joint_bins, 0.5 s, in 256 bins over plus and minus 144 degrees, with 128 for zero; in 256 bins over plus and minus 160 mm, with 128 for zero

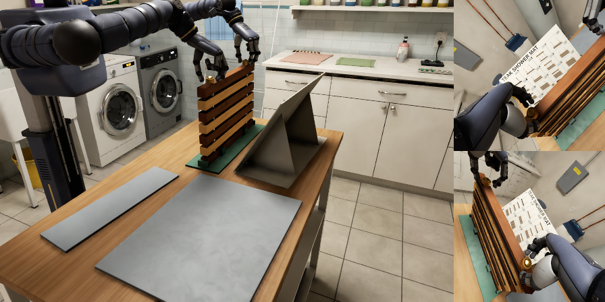R joints 98 33 -84 104 68 -77 56, 564 -58 296, 0 -1 -100, 96 29 -1, 35, tips 15 22 124, 24 71 125, 6 72 125, -10 40 66, -22 39 59. L joints 96 46 -85 84 87 -64 10, 643 210 297, 0 1 -100, -87 50 0, 35, tips 15 -22 125, 24 -72 126, 6 -72 125, -10 -40 66, -22 -39 59. Torso joints 755. Base. Camera 788 -1030 550, -16 87 -46, 99 17 -1

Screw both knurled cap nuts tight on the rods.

122 129 136 115 155 133 67 92 128 128 128 128 128 128 128 128 128 128 128 128 128 128 128 130 121 125 132 107 107 182 94 128 128 128 128 128 128 128 128 128 128 128 128 128 128 128 128 128 128 128
